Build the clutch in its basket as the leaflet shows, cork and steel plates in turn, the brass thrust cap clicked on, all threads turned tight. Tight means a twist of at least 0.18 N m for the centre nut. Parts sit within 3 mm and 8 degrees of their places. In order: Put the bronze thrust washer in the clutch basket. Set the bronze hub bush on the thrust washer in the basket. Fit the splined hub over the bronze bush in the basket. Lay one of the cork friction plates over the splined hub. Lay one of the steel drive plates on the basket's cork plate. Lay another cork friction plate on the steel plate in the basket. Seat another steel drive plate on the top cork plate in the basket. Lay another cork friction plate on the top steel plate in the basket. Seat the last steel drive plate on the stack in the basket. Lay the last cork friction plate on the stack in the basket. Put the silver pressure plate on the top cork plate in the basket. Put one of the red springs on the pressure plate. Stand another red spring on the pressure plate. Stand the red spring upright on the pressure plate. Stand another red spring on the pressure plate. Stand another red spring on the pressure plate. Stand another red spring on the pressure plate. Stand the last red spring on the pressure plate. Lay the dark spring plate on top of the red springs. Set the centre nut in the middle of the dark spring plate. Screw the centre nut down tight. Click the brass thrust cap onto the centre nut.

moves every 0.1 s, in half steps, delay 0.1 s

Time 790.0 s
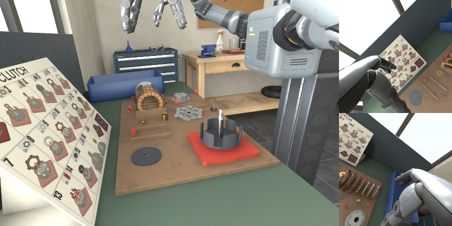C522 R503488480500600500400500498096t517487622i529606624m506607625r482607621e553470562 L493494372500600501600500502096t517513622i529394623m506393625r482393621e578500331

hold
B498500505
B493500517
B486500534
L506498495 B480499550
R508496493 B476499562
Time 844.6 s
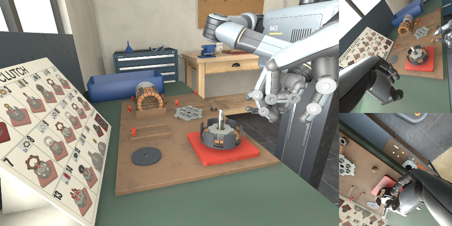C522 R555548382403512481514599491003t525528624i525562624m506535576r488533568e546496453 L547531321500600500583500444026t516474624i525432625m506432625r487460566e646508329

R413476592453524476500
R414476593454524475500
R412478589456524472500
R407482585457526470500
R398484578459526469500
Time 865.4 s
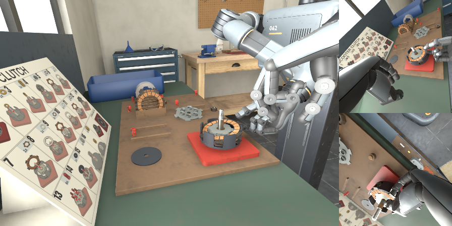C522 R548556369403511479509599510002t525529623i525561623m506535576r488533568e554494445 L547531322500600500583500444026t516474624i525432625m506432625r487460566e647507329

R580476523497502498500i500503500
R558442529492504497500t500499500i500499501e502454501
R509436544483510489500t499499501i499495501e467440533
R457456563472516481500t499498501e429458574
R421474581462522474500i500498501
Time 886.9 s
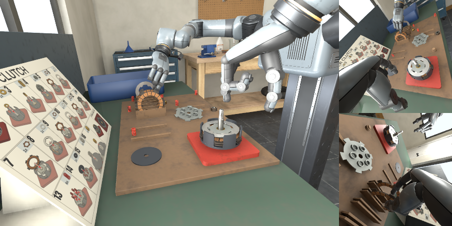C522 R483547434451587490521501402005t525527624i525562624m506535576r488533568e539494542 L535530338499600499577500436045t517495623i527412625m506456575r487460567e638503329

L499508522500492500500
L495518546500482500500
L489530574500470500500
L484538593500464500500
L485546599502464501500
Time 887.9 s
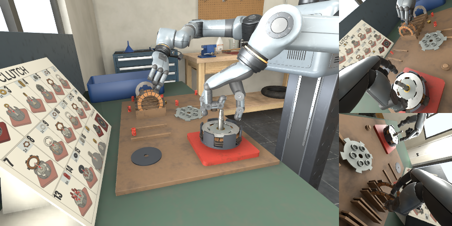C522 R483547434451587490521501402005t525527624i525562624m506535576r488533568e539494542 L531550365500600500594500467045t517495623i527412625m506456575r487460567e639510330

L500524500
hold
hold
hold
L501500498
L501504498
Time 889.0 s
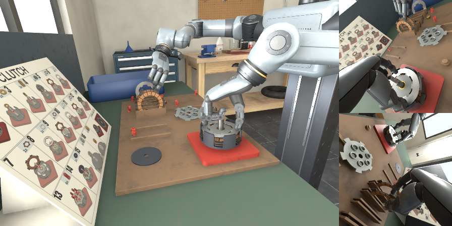C522 R483547434451587490521501402005t525527624i525562624m506535576r488533568e539494542 L531555365500600500595500468045t517495623i527412625m506456575r487460567e640513331

L500500500t500501500
hold
hold
hold
hold
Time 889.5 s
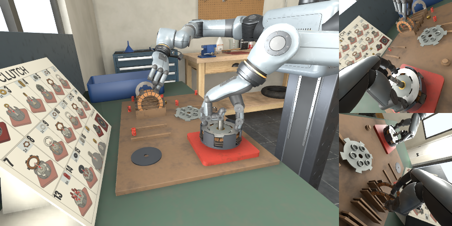C522 R483547434451587490521501402005t525527624i525562624m506535576r488533568e539494542 L531555365500600500595500468045t517496623i527412625m506456575r487460567e640513331

hold
L500500500500502500500
L500500500500504500500
L500500500500510500500
L500500500500516500500
L500500500500520500500
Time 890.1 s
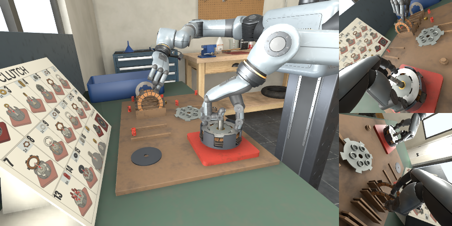C522 R483547434451587490521501402005t525527624i525562624m506535576r488533568e539494542 L531555365499600500593501463045t517496623i527412625m506456575r487460567e640513331

L500500500500522500500
L499500502500524500500
L500500500500524500500
L502500501500522500500
L500500500501520498500i500501501
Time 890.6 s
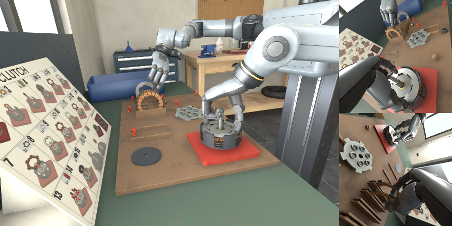C522 R483547434451587490521501402005t525527624i525562624m506535576r488533568e539494542 L531555365499600500583501444045t517496623i527412625m506456575r487460567e637513331

L499500502501516498500
L500500500500514500500
hold
Lt500494501i500504500m500500499r500500499
Lt500486500i499512499m500500497r500500497
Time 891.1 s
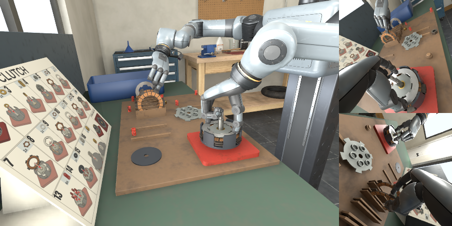C522 R483547434451587490521501402005t525527624i525562624m506535576r488533568e539494542 L531555365499600501576501435045t517496623i527412626m506456575r487460567e635514331

Lt501479499i499519498
L499502502t501484499i499512499m500500497r500500497
Lt501491500i500500501m500500497r500500497
L496502505500502500500t500505500i501485501m500500503r500500503
L496502505500506500500t500508499i501485500
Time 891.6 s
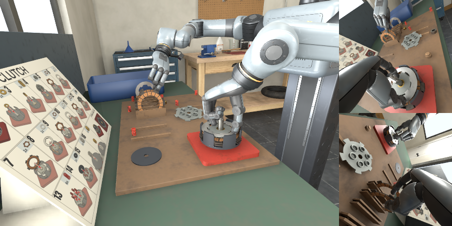C522 R484547434451587490521501402005t525527624i525562624m506535576r488533568e539494541 L531556364500600500576500435032t517489624i526425625m506456571r487460563e635514331

L496500505t500508499i501489499
L499500502t500507499m500500501
Lt500503500i501491500
L499500502t500499500i501491500
Li501490500
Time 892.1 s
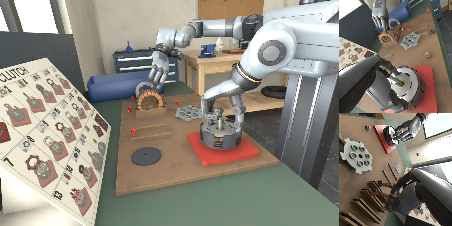C522 R483547434451587490521501402005t525527624i525562624m506535576r488533568e539494541 L531556365500600500574500433044t517497623i527417625m506456575r487460567e635514331

hold
Li501489499
L498500503t500499500i501488499
L498498503t500496500i500501500
L499494502t500490500i500504500
L500492500500502500500t500489500i500505500
L500492500500506500500t500496500i500505500
L499494504500514500500t500498500i500504500
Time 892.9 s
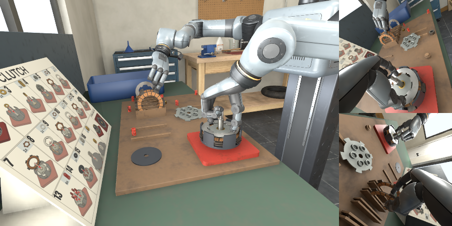C522 R483547434451587490520500402005t525527624i525562624m506535576r488533568e539494542 L531554365500600500573500432032t517487623i527420625m506456575r487460567e635514331

L497498508500524500500t500499500
L496500509500530500500t500497500i500502500
L497500508500526500500t500500501i500502500
L498500503500516500500t500493500i499509499m500500498r500500498
R501500498 L499500502t500499500i500499500m500500499r500501500
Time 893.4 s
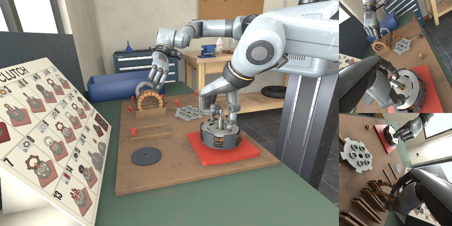C522 R483547434451587490520501402005t525527624i525562624m506535576r488533568e539494542 L530554367500600501557501418029t517486624i526424625m506456575r487460567e629515332

L500500500500502500500i500498500m500500501r500501500
R500500500 L499500502m500500501r500500501
hold
hold
L501504498
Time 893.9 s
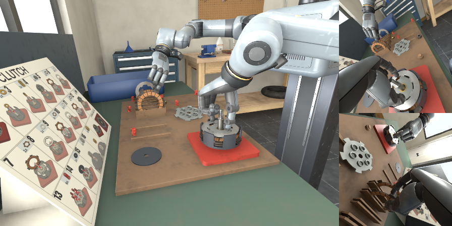C522 R483547434451587490521501402005t525527624i525562624m506535576r488533568e539494541 L530554367500600501556501417028t517484624i526424625m506456575r487460567e628515333

L501506498502500501500
L501506498
L500504500
hold
L500500500
L500500500t500499500
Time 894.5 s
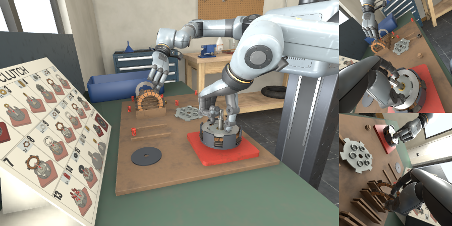C522 R483547434451587490521500402005t525527624i525562624m506535576r488533568e539494541 L530555367499600501556501417028t517485623i526424625m506456575r487460567e629516333

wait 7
L502502501
hold
L500502500
L500500500
Li500499500
hold
hold
hold
hold
L500500500500504500500
L500500500500510500500
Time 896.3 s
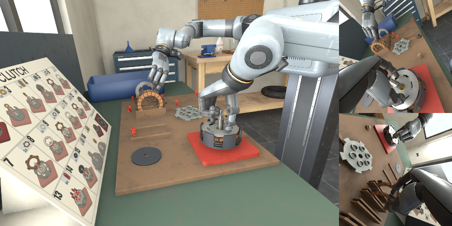C522 R483547434451587490521501402005t525527624i525562624m506535576r488533568e539494541 L530556367499600501555501417027t517484623i526424625m506456575r487460567e629516333

L500500500500516500500
L500500500500520500500
L500500500500520500500
L500500500500522500500
L500500500500522500500
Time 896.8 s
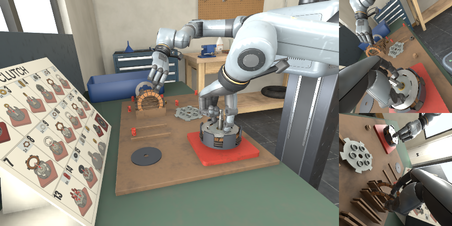C522 R483547434451587490521501402005t525527624i525562624m506535576r488533568e539494541 L530556367499600502541502409027t517484623i526424625m506456575r487460567e625517334

L501500498500522500500t500501500
L503500500500520500500
L502500501500520500500
L500500500500518500500
L500500500500516500500
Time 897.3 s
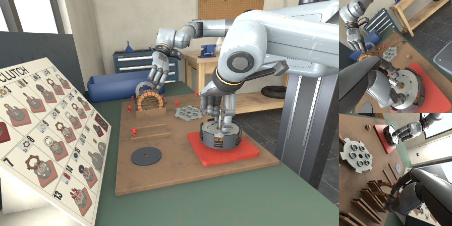C522 R483547434451587490521501402005t525527624i525562624m506535576r488533568e539494541 L530556367499600502523502403028t517484623i526423625m506456575r487460567e621517335

L500500500498514499500
L500500500498512499500
hold
L502500501500502500500
hold
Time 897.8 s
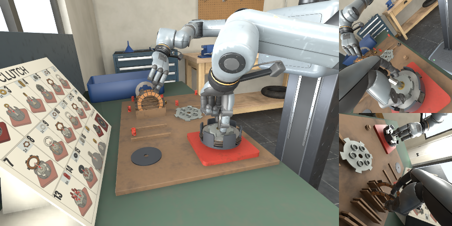C522 R483547434451587490521501402005t525527624i525562624m506535576r488533568e539494541 L530556367500600501513501401028t517484623i526423625m506456575r487460567e617517337

hold
Rt499509500i499494500
Rt500514499i499492499
Rt500513498i499491498
Ri500493498
Rt500506498i499493497
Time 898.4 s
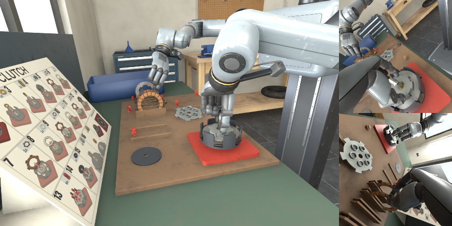C522 R483547434451587490521501402000t525537624i524555624m506535576r488533568e539494541 L531556367500600501513501401028t517484623i526423625m506456575r487460567e617517337

Rt501509497i499489495
Rt501512496i499487494
Rt502515495i499487494
Rt502517494
Rt502520492
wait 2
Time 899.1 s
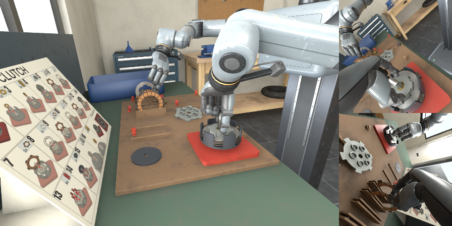C522 R483547434451587490521501402000t525539624i524554623m506535576r488533568e539494541 L531556367500600501513501401028t517484623i526423625m506456575r487460567e617517337

R512478501 L500474500
R524454505 L500446500
R534434508 L501424498
R541426509 L504418495500496500500
R544422505 L511432468500482500500e519464485
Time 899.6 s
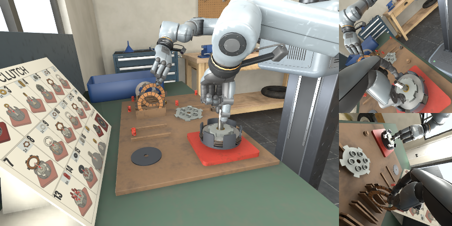C522 R487539435451587490520501402000t525540623i524554623m506535576r488533568e541491544 L530546367499600502513502401028t517484623i526423625m506456575r487460567e617514336

R547426501503498502500 L521450436500466500500
R555438481510492513500 L533468407500452500500
R561456459519486522500 L540482392500444500500
R565484434527480533500e459496441 L540488385500440500500
R564508416536474542500e443502409 L537488385500440500500
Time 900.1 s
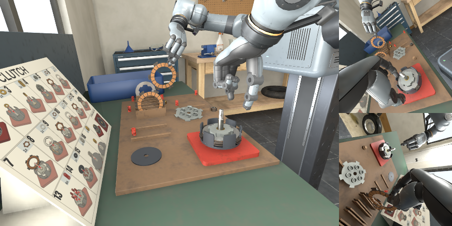C522 R501521432444582493526509404000t525540623i524555623m506535576r488533568e542484544 L537533349499600501545501411028t517484623i526423625m506456575r487460567e631506331

R568520404540470546500e439502378 L533488397500446500500
R572524399543468545500e448494357 L529490416498454499500
R573526400546466545500e464488342 L520492440498468499500
R572528402549466542500e483480337 L513496462500480500500
R571530403551466539500 L506498482
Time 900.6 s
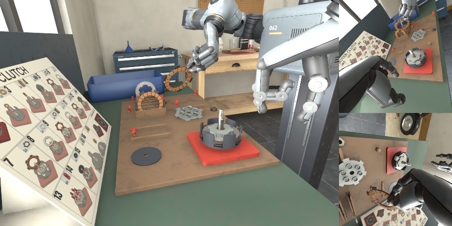C522 R519525407416554499537556426000t525540623i524555623m506535576r488533568e529483511 L546530324499600500580501440028t517484623i526423625m506456575r487460567e647499329

R570532405553466536500
R570534405554466531500
R569534406554466528500
R564532413552468524500
R556534427545474520500
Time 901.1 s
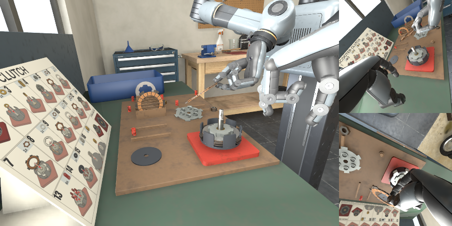C522 R537533381404526490527593474000t525540623i524555623m506535576r488533568e538479467 L546530321499600500582501443028t517484623i526423625m506456575r487460567e649498329

R540544447533480513500
R524556468520486507500
R511556486508494503500
R502548497502498501500
R499528502
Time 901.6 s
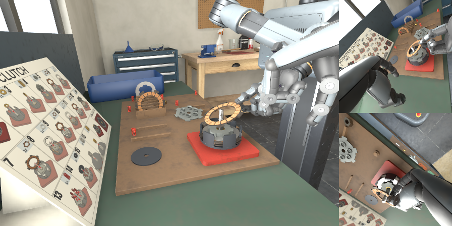C522 R546545368403518481517598504000t525540623i524555623m506535576r488533568e552484448 L547530321499600500582501443028t517484623i526423625m506456575r487460567e649498329

L500498500500498500500
R502500501
hold
L502500501
hold
